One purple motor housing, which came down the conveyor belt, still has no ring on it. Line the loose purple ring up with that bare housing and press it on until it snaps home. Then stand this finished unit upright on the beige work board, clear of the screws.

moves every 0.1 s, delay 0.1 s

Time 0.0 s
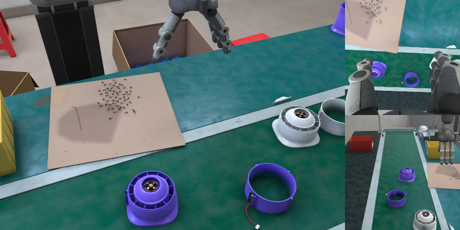C543 R510613435500600500593500536152t500408676i530590678m500590678r470590678e449493493

hold
R503501496499504499500
R508504490498510498500
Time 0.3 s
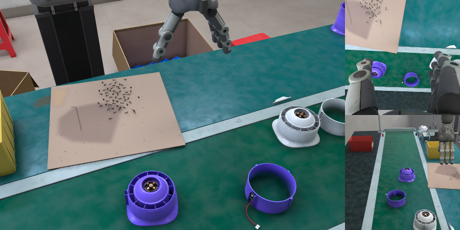C543 R510613434500600500593500536152t500408676i530590678m500590678r470590678e449493493

R515508482497518497500
R522511474497526495500
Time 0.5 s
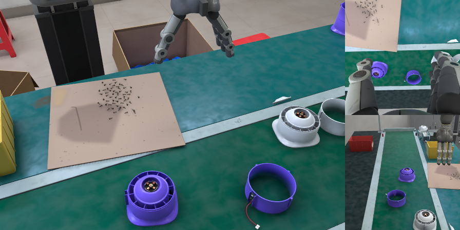C543 R512615431502600498596499526152t500408676i530590678m500590678r470590678e450494493

R527513468497532492500
R529515464496536490500
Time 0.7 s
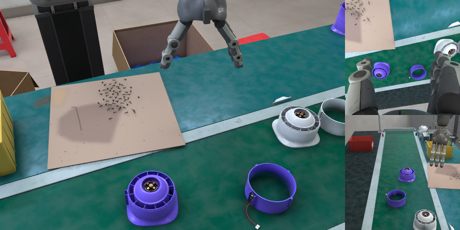C543 R518617425505600495600495505152t500408676i530590678m500590678r470590678e454498491

R530517463497537489500
R531518463499537487500
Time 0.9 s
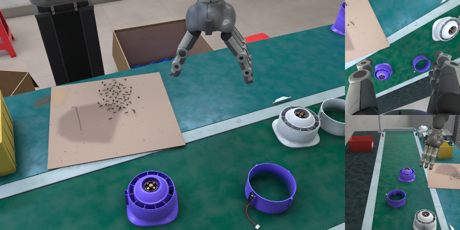C543 R524621417510599490597488477152t500408676i530590678m500590678r470590678e459503489

R531519462500537486500
R529520463501537486500
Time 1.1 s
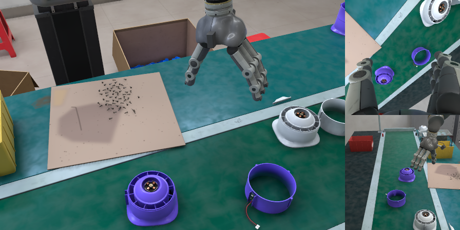C543 R531625409516598487585480451152t500408676i530590678m500590678r470590678e463509486

R529521464502537485500
R529523464504536483500
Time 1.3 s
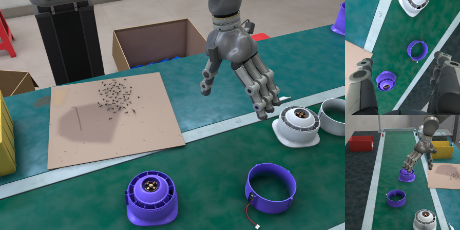C543 R538629401521596483565473429152t500408676i530590678m500590678r470590678e467516482

R528525464505535482500
R527527464507534482500
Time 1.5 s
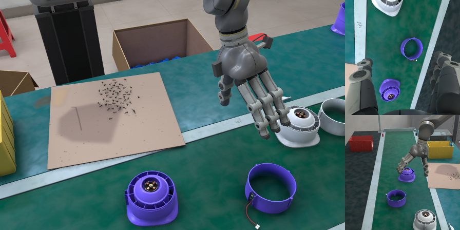C543 R544634393528594480540470414152t500408676i530590678m500590678r470590678e471524479

R527530467509534482500
R525533468510534481500
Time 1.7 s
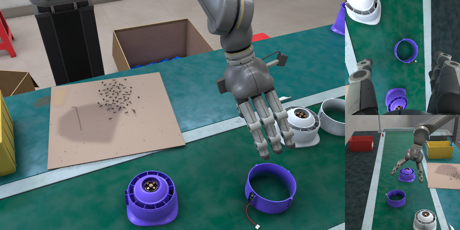C543 R550640385534591478513472405152t500408676i530590678m500590678r470590678e473533474

R522534471510532481500
R518535476511528482500
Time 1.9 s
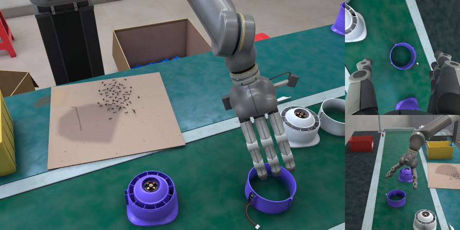C543 R556648379540589476485480403152t500408676i530590678m500590678r470590678e474545470

R513531483510523485500
R508524488507517488500
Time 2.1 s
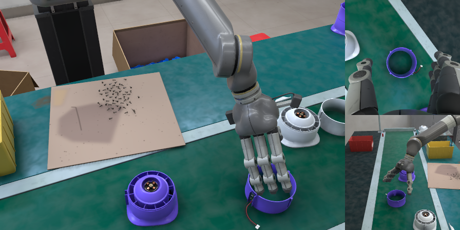C543 R559655374545586475464491407152t500408676i530590678m500590678r470590678e474556466

R504514493504510492500
hold
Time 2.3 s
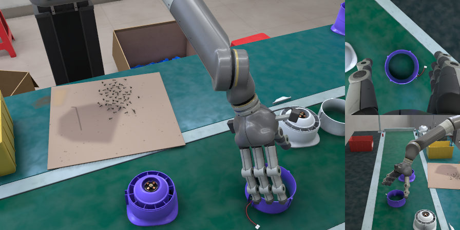C543 R561660372548584473454499411152t500408676i530590678m500590678r470590678e473563464

hold
R500499500
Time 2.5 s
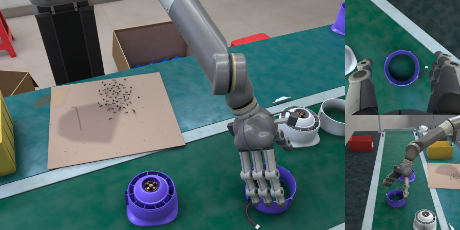C543 R561661372549583473452500412152t500408676i530590678m500590678r470590678e473564463

hold
hold
R499500500500497499500t500505500i500495500m500495500r500495500
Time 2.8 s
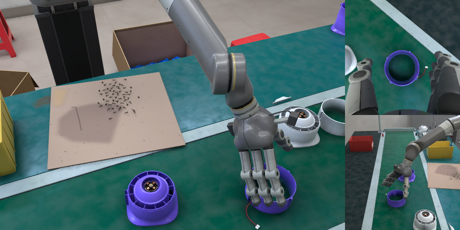C543 R561660372549583473452500412152t500408676i530590678m500590678r470590678e473564463

R498501500499494497500
R496502499498490495500i500496500m500496500r500496500
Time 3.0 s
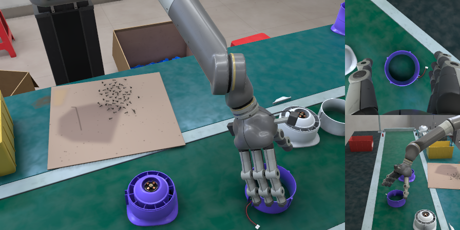C543 R561661372550582474454500411152t500409676i530589678m500589678r470589678e472564463

R496503500498486493500t500503500i500497500m500497500r500497500
R495505499498485493500t500503501e480509481
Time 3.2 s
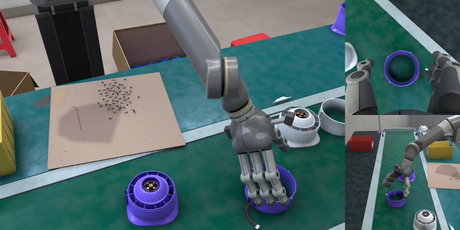C543 R560661372555580476460500408149t500413676i530585678m500585678r470585678e469563460

R495508499498485493500t500517504i500491502m500491502r500491502e483518483
R497519500499487493500t500503501i500499500m500499500r500499500
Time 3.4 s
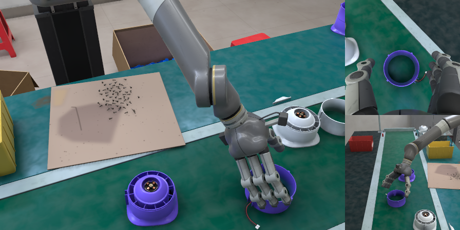C543 R559662372561577481471500404146t500414677i530583679m500583679r470583679e465564456

R497529499499491495500t500516503i500492502m500492502r500492502
R498531499500496497500t500493498i500503499m500503499r500503499
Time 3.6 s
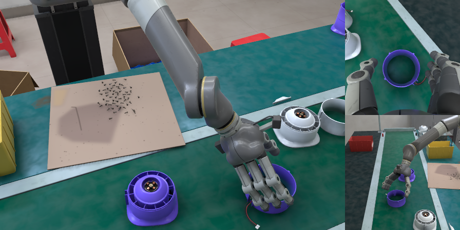C543 R559665372566574487481500402134t500422679i530579679m500579680r470579680e462571453

R500523500500499498500t500493497
R500513501i500505498m500505498r500505498
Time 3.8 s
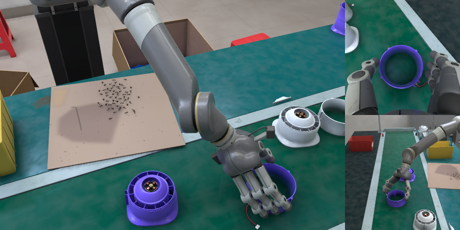C543 R559672371568572489485500401130t500425679i530578680m500578680r470578680e460580452

hold
hold
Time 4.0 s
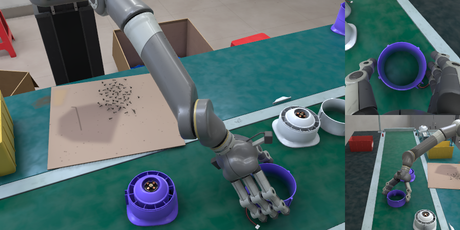C543 R559676372569572490485500401141t500417677i530581679m500581679r470581679e459584452

hold
Rt500506500i500496500m500496500r500496500
Rt500513500i500488500m500488500r500488500
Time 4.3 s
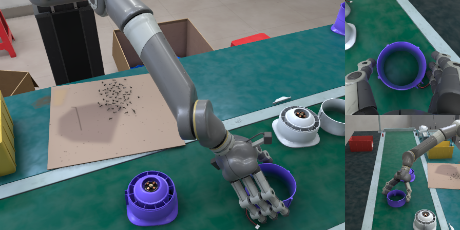C543 R558676372569572489485500401143t500416676i530583678m500582678r470582678e459584452

Ri500488500m500488500r500488500
Ri500488500m500488500r500488500
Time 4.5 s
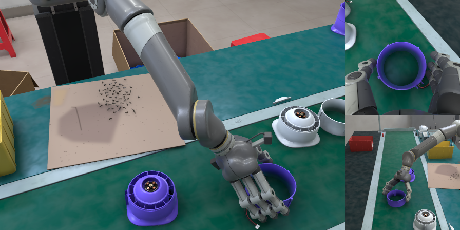C543 R559676372569572489485500401133t500421676i530577678m500577678r470577678e459584452

Rt500504500i500488500m500488500r500488500
Rt500504500i500488500m500488500r500488500
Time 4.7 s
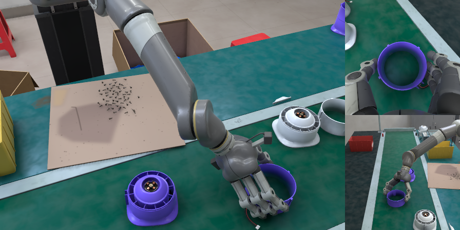C543 R559676372569572489485500401119t500428676i530570678m500570678r470570678e459584452

Rt500493500i500488500m500501500r500488500
Rt500499500i500501500m500499500r500499500
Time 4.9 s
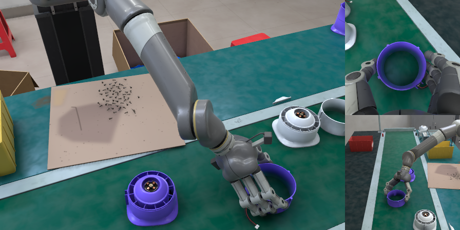C543 R559675372569572489485500401116t500427676i530563678m500566678r470563678e459584452

Rt500509501i500500501m500497500r500499500
Rt500520502i500499501m500491501r500498501
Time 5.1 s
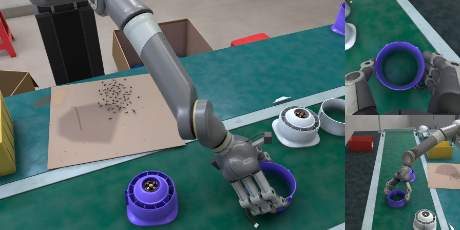C543 R559675372569572489485500401121t500422676i530560678m500566678r470560678e459584452

Rt500522502i500491500m500490501r500493501
Rt500519502i500489500m500489501r500491501
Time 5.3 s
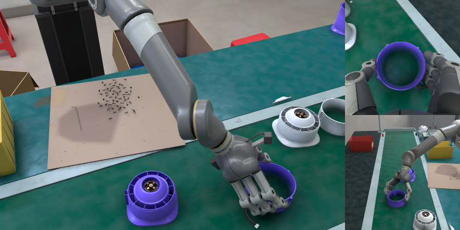C543 R559676372569572489485500401116t500427676i530562679m500566678r470563678e459584452

Rt500520501i500486500m500484501r500487500
hold
Rm500485500
R500498500
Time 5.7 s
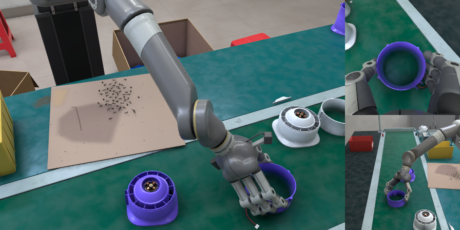C543 R559676372569572489485500401114t500427676i530561679m500565678r470562678e459584452

R500492500
R499485500
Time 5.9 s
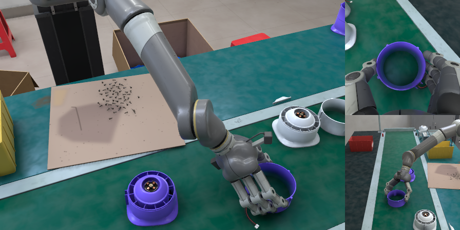C543 R559675372569572489485500401114t500427676i530561679m500565678r470562678e459584452

R495479499500501500500
R490475499500502501500
